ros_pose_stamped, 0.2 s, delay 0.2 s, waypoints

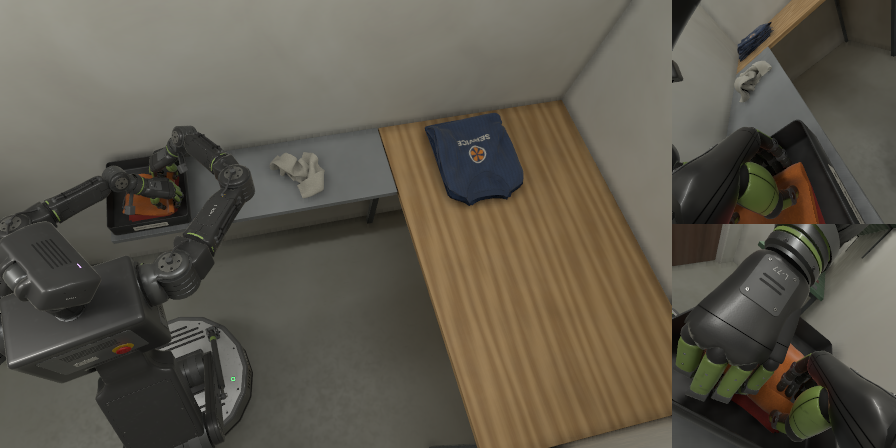R 545 -236 44, 0 0 -100, 20 98 0, 25, tips 15 27 125, 21 66 125, 4 67 125, -13 67 122, -28 68 109. L 439 -214 39, 0 1 -100, 10 100 1, 24, tips 15 -27 124, 21 -66 126, 4 -66 125, -12 -67 121, -27 -69 109. Base. Camera -442 -380 1477, 38 -21 -90, -39 -92 5
right_pose: {position: {x: 0.5449, y: -0.2360, z: 0.0439}, orientation: {x: 0.102, y: 0.995, z: 0.000, w: 0.000}}
right_gripper: {position: 0.0246}
right_thumb: {thumb_x: 0.0150, thumb_y: 0.0269, thumb_z: 0.1247}
right_index: {index_x: 0.0209, index_y: 0.0663, index_z: 0.1251}
right_middle: {middle_x: 0.0040, middle_y: 0.0665, middle_z: 0.1251}
right_ring: {ring_x: -0.0125, ring_y: 0.0668, ring_z: 0.1216}
right_little: {little_x: -0.0278, little_y: 0.0684, little_z: 0.1088}
left_pose: {position: {x: 0.4389, y: -0.2138, z: 0.0390}, orientation: {x: 0.049, y: 0.999, z: 0.004, w: 0.002}}
left_gripper: {position: 0.0243}
left_thumb: {thumb_x: 0.0150, thumb_y: -0.0271, thumb_z: 0.1243}
left_index: {index_x: 0.0208, index_y: -0.0664, index_z: 0.1255}
left_middle: {middle_x: 0.0038, middle_y: -0.0664, middle_z: 0.1253}
left_ring: {ring_x: -0.0121, ring_y: -0.0671, ring_z: 0.1211}
left_little: {little_x: -0.0274, little_y: -0.0689, little_z: 0.1092}
base: {forward: 0.0000, left: 0.0000, turn_left: 0.000}

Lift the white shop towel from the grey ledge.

right_pose: {position: {x: 0.5457, y: -0.2346, z: 0.0447}, orientation: {x: 0.102, y: 0.995, z: 0.000, w: 0.000}}
right_gripper: {position: 0.0248}
right_thumb: {thumb_x: 0.0149, thumb_y: 0.0270, thumb_z: 0.1247}
right_index: {index_x: 0.0209, index_y: 0.0661, index_z: 0.1251}
right_middle: {middle_x: 0.0039, middle_y: 0.0672, middle_z: 0.1252}
right_ring: {ring_x: -0.0128, ring_y: 0.0661, ring_z: 0.1220}
right_little: {little_x: -0.0277, little_y: 0.0684, little_z: 0.1088}
left_pose: {position: {x: 0.4389, y: -0.2139, z: 0.0390}, orientation: {x: 0.049, y: 0.999, z: 0.004, w: 0.002}}
left_gripper: {position: 0.0249}
left_thumb: {thumb_x: 0.0149, thumb_y: -0.0273, thumb_z: 0.1243}
left_index: {index_x: 0.0208, index_y: -0.0663, index_z: 0.1255}
left_middle: {middle_x: 0.0038, middle_y: -0.0662, middle_z: 0.1252}
left_ring: {ring_x: -0.0119, ring_y: -0.0676, ring_z: 0.1209}
left_little: {little_x: -0.0279, little_y: -0.0685, little_z: 0.1089}
base: {forward: 0.0000, left: 0.0002, turn_left: 0.000}
